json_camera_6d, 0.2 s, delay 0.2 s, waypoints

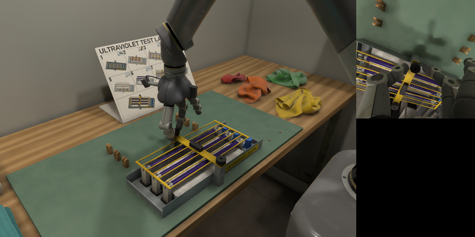R -9 30 849, 0 85 52, 42 -47 77, 33, tips 0 -29 176, 30 118 162, 0 27 178, -30 117 163. Base. Camera 565, 1 -86 -50
{"arm": {"position": [-0.009, 0.030, 0.849], "rotation": [-0.906, -0.222, 0.360, 0.423, -0.475, 0.772], "gripper": 0.033, "thumb": [0.000, -0.029, 0.176], "index": [0.030, 0.118, 0.162], "middle": [0.000, 0.027, 0.178], "ring": [-0.030, 0.117, 0.163]}, "base": [0.000, 0.000, 0.000]}

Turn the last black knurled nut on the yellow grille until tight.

{"arm": {"position": [-0.009, 0.030, 0.849], "rotation": [-0.915, 0.195, -0.353, -0.403, -0.482, 0.778], "gripper": 0.033, "thumb": [0.000, -0.029, 0.176], "index": [0.030, 0.124, 0.158], "middle": [0.000, 0.027, 0.178], "ring": [-0.030, 0.124, 0.157]}, "base": [0.000, 0.000, 0.000]}
